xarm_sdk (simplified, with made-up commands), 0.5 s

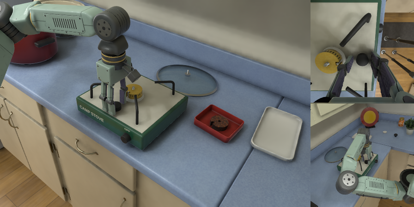R 599 -116 90, 0 0 -100, -100 -7 0, 48. Base. Camera 197 -583 575, 62 49 -62, 65 -76 6
arm.set_servo_cartesian([598.8, -116.0, 90.2, -179.8, 0.1, -86.1])
arm.set_gripper_position(342)
base.move(0.0, 0.0, 0.0)

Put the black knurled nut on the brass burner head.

arm.set_servo_cartesian([598.7, -116.1, 90.5, -179.8, 0.1, -86.1])
arm.set_gripper_position(59)
base.move(-0.2, 0.1, 0.0)
